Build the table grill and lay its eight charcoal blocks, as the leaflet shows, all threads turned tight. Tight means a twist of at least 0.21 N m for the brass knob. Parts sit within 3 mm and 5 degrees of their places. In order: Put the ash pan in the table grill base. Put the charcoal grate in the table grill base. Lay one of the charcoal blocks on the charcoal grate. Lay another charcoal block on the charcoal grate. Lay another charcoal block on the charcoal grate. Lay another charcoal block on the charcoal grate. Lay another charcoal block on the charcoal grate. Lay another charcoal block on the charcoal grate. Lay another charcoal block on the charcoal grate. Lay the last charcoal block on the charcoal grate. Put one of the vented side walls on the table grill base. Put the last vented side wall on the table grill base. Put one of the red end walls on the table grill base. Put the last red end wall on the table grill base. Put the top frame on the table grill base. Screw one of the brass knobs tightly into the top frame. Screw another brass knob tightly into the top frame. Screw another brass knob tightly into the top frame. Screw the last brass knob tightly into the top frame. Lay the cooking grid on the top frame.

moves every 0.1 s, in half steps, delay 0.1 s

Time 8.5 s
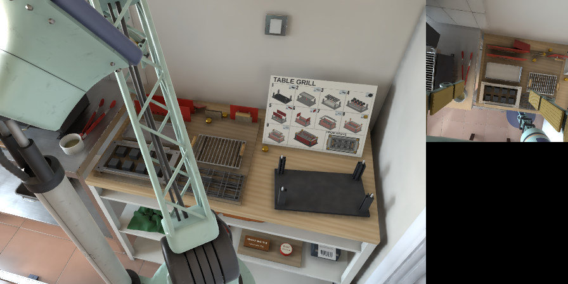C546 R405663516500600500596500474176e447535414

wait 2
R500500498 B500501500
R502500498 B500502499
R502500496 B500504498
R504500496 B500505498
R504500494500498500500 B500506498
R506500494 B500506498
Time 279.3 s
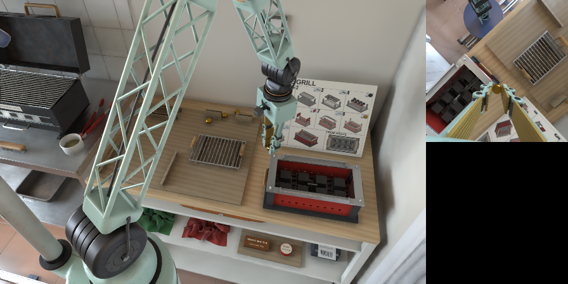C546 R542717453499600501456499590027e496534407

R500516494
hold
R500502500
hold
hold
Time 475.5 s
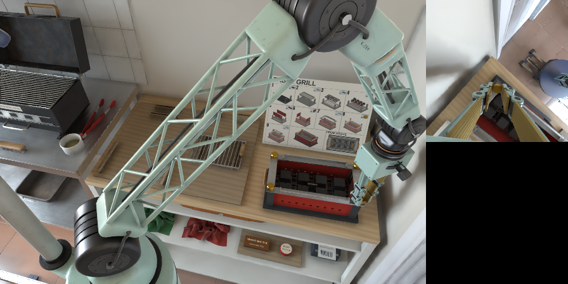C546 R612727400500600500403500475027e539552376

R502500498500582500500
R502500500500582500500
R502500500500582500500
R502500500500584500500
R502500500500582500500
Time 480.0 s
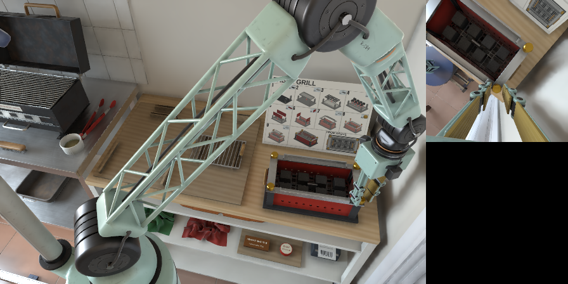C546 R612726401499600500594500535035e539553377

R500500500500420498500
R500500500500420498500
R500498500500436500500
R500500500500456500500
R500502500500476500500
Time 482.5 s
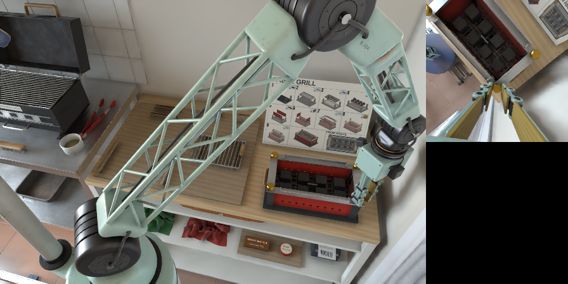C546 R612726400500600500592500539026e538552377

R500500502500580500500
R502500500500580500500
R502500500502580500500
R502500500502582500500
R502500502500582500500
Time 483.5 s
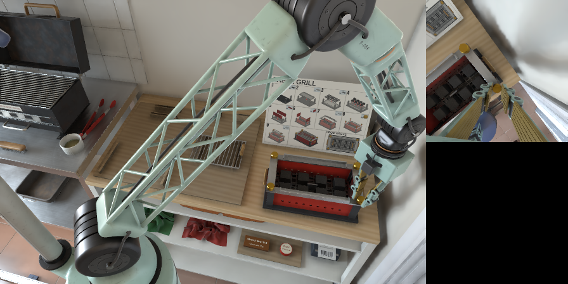C546 R611726400500600500543500410026e538552377

R502500500500580498500
R502500500500580498500
R502500500500580500500
R502500500500580500500
R502500500500582500500
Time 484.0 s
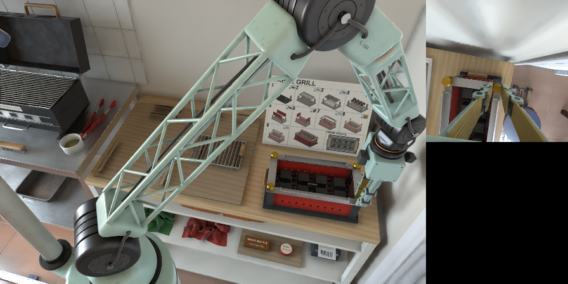C546 R611726400500600500470500405026e538552377

R502500500500582498500
R502500500500580500500
R502500500500580500500
R502500500500580500500
R502500498500574500500
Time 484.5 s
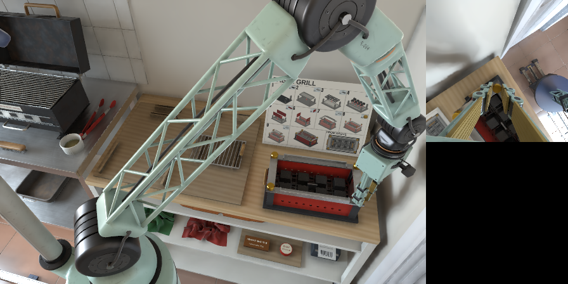C546 R612726401499600500413500451026e539552377

R502500498500568500500
R502500500500566500500
R500500500500566498500
R500500500500566498500
R500498500500566500500
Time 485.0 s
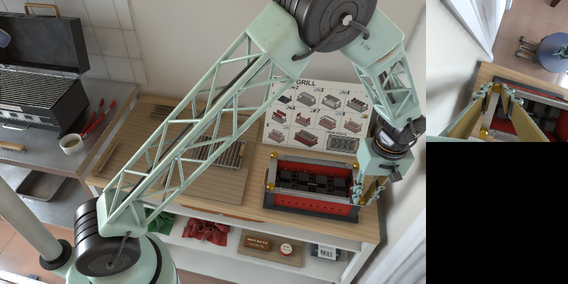C546 R612726400500600500401500514026e539552377

R502498500500566502500
R502500500500568500500
R500500498500568498500
R500500498500562498510
R500500500500540500508
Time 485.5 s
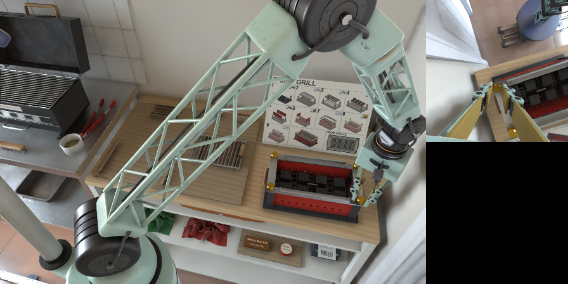C546 R612726400500600500427500568028e538552377

hold
hold
hold
hold
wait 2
R500480500
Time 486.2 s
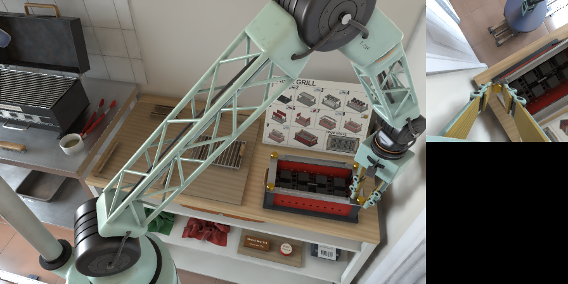C546 R612726400500600500440500580036e538552377

R496462504500498500500
R482458516500486500500
R466470530500470502496
R453476539500452502500
R445480543500440500500
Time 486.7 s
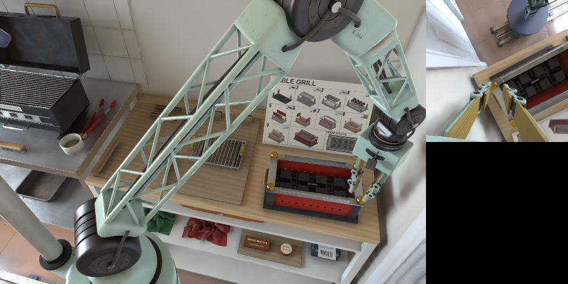C546 R608719404500600501432500573036e533547377

R443488547500434500500
R443490549500432502500
R445492547500432502500
R445492545500434504500
R445494545500434504500
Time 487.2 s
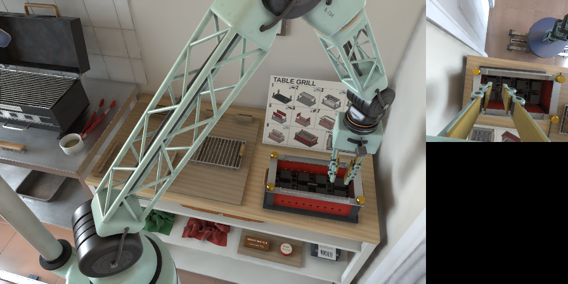C546 R593715416501600500402501521032e522541384

R447498545500432502500
R447498545502432502500
R445498545502432502500
R447500543500434502500
R447500545500434502500
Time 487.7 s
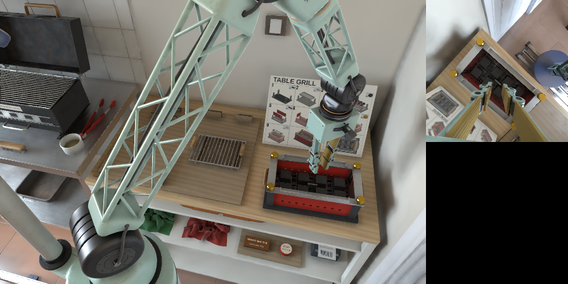C546 R579714428501600500409501459032e514538391

R445502545502432504500
R445502545502432504500
R447502545502432502500
R445502545500432502500
R447504545500434502500
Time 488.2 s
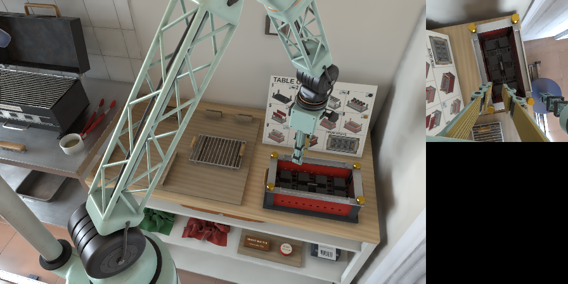C546 R565715440501600500451500413032e506536398

R447506547502434502500
R445508545502432502500
R445508543502432502500
R445508545502432502500
R445510547502434502500
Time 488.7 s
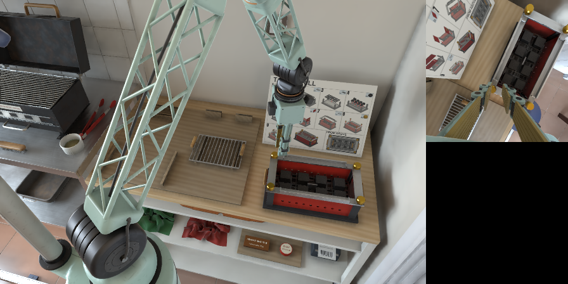C546 R550716452501600500513499401032e499535406

R443512549500434502500
R443514547500432502500
R441516547502432502500
R441520549502434502500
R439528551502434502500
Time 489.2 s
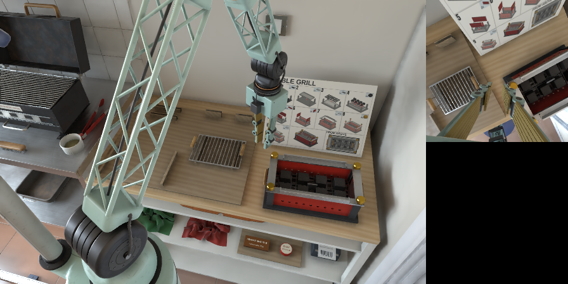C546 R535720464501600499569499428032e492537415

R439536551502436504500
R443546545502448504500
R451554541502464502500
R470554526502482502500
R488546510
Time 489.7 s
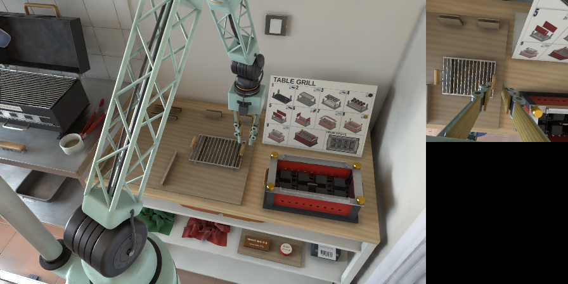C546 R520730477500600499596499471032e487543429

R500532500
R500520498
R500510498
R500504500
hold
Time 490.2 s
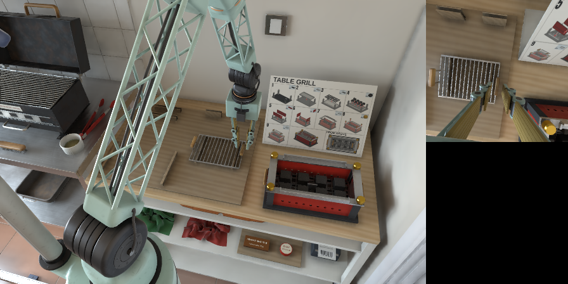C546 R518738478500600500596500473032e489548434

hold
hold
R500518500
R498536500
R498542500
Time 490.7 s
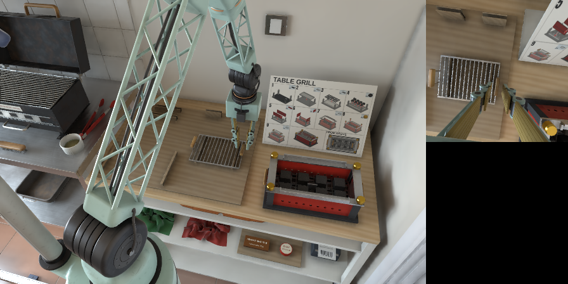C546 R518739478499600500596501473032e490549435

R498532500
R500522500
R500516500
R500508500
hold
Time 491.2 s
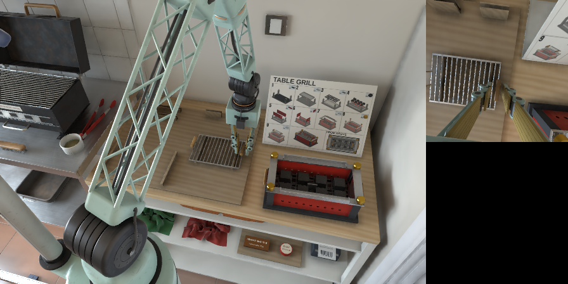C546 R518747478499600500596501473032e493554439

hold
R500500500500500498468
hold
R500500500
hold
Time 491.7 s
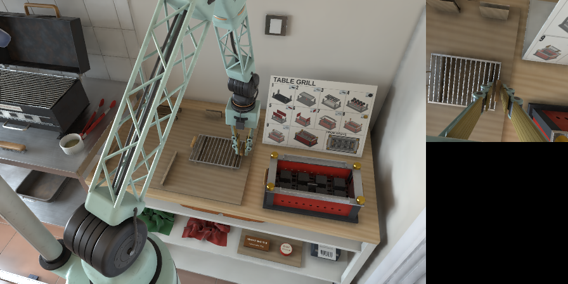C546 R518748479500600500596500473019e492555440

hold
hold
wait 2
R500486500
R500472500
R498462498
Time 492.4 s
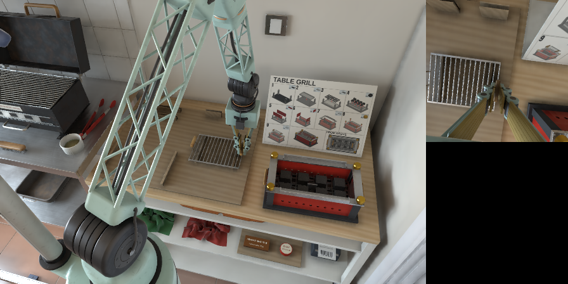C546 R518747479501600500596499473011e492554439

R500462500
R500474500
hold
hold
hold
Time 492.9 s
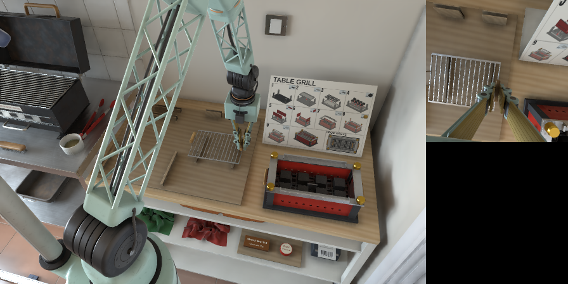C546 R518740478501600500596499473011e489549435

R502484500502500504500
R504466498
R510448492
R518440486
R536432476
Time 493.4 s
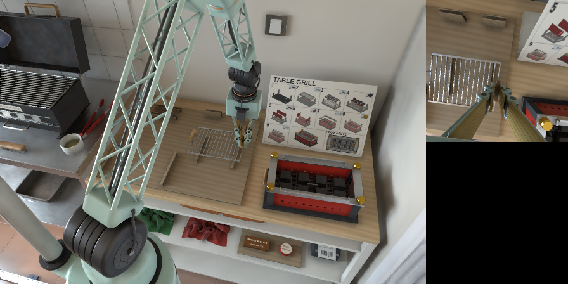C546 R519734478500600500596500473011e488545431

R552428467
R567434457500500502500
R573444451
R579454447498498500500
R583462447
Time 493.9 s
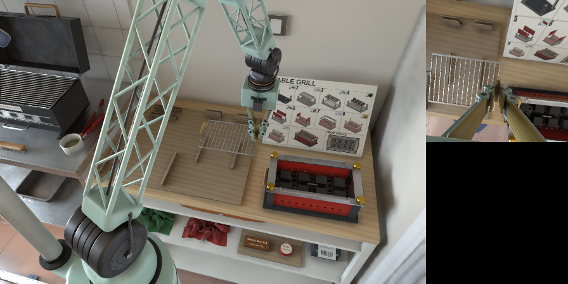C546 R533717468499600501597501474011e490536415

R585468445
R585474445
R587478443500500500500
R589484443
R589486441
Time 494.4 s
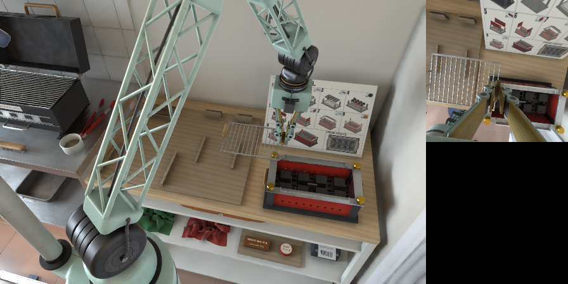C546 R556708454498600501597502475011e499534403

R589490441498498498500
R587494441
R589498443
R589502443
R587504443500500498500
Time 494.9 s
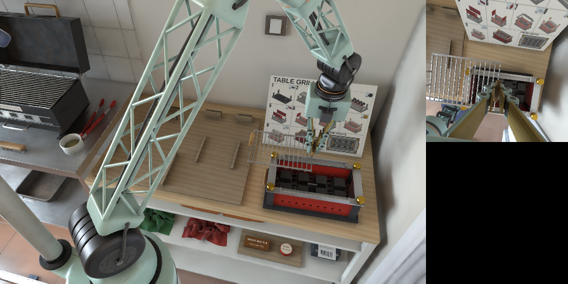C546 R579706438498600501597502477011e511537393

R581510447
R573512451500498498500
R563518459
R552520469
R538522477
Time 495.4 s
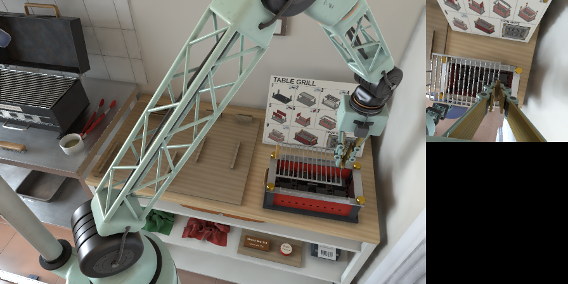C546 R600709425498600501597502478011e524543387

R526524484
R512522492
R502516498
R498510500
hold
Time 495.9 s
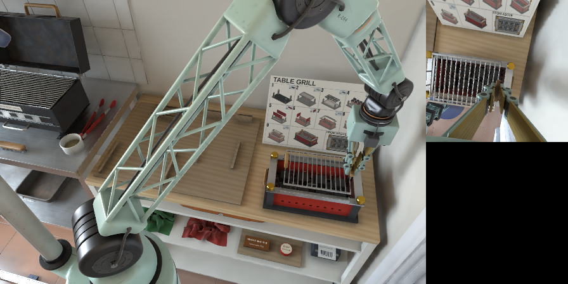C546 R606714421499600501597501477011e529547386

hold
hold
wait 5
R500512502500500504500
R500524502
R500530500
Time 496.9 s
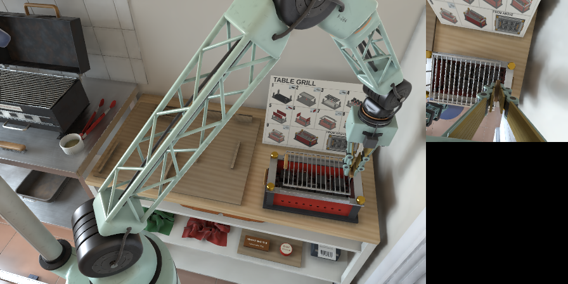C546 R606716421499600501597501478011e530548386

R498524500
R500520500
R500518500
R500514500
R500510500
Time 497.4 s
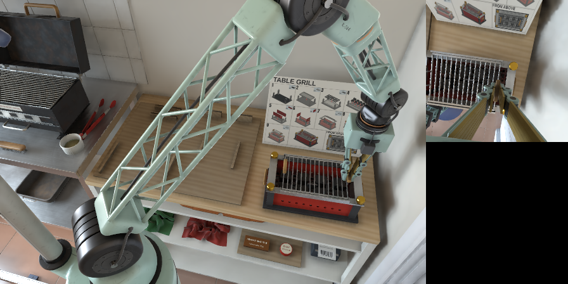C546 R606723421498600501597502478011e534552388

hold
R500500500
hold
hold
R500498500
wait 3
R500500500500500500521
hold
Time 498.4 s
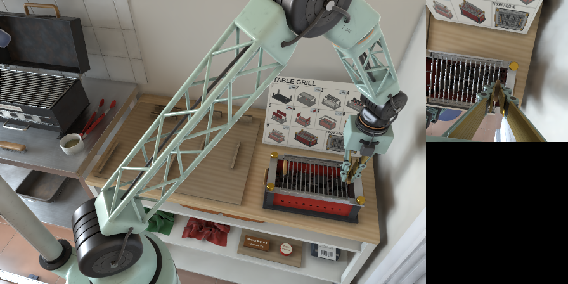C546 R606724421498600501597502478011e534553388

hold
hold
hold
hold
hold
hold
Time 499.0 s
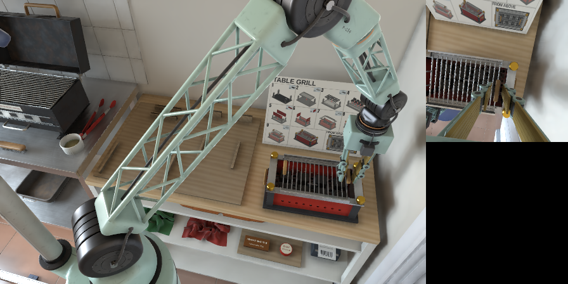C546 R606724421498600501597502478032e534553388

R498478500
R498452500500500500528
R492428500
R486424502
R474424506
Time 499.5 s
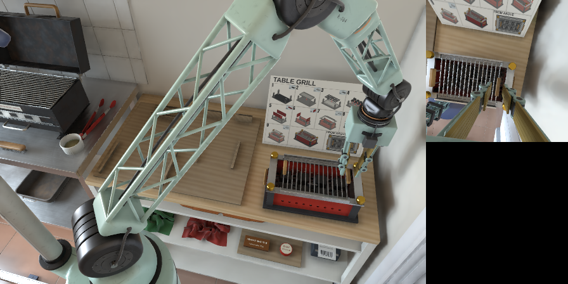C546 R605713422499600501597501478040e530548386

R462426509
R456434511
R454440509
R458452507
R468466508
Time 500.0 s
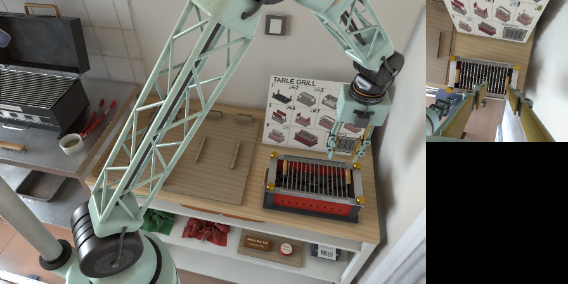C546 R594695424500600501597500478060e515536383

R482484504
hold
hold
hold
hold
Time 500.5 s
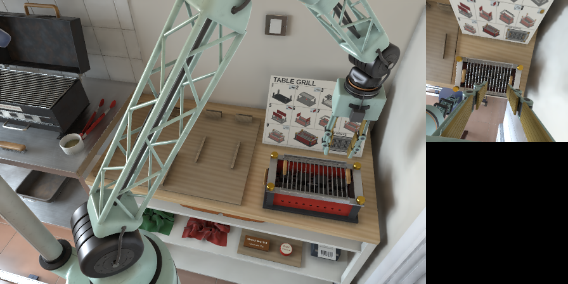C546 R591692424499600501597501478060e510533383

hold
hold
hold
hold
hold
